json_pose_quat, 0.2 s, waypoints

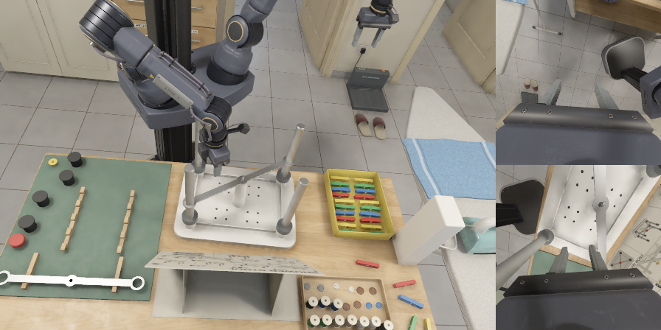R 455 -169 202, 0 3 -100, 99 -13 0, 40. L 365 506 382, 0 0 -100, -46 -89 0, 65. Base. Camera 981 -544 1061, -44 43 -79, 57 81 13
{"right": {"position": [0.455, -0.169, 0.202], "rotation": [0.010, -0.753, -0.658, -0.011], "gripper": 0.040}, "left": {"position": [0.365, 0.506, 0.382], "rotation": [0.000, 0.971, -0.239, 0.001], "gripper": 0.065}, "base": [0.000, 0.000, 0.000]}

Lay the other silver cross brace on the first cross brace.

{"right": {"position": [0.420, -0.222, 0.187], "rotation": [0.010, -0.767, -0.641, -0.005]}, "left": {"rotation": [-0.001, 0.971, -0.239, 0.001]}}
